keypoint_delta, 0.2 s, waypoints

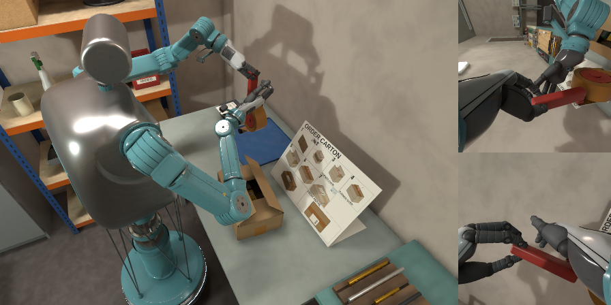R 79 536 935, 1 -49 87, 100 -1 -2, 0, tips 64 96 79, 23 80 105, 4 84 111. L 73 503 925, 69 66 29, -42 5 90, 15, tips 22 -30 124, 27 -61 125, 4 -61 124. Base. Camera 1795, -1 70 72, 100 2 0

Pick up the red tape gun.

R486506540500500500500500500t496502500i499488493m500487493 L500498500506499487494501513t498464483i493524489m501514494 B500500500
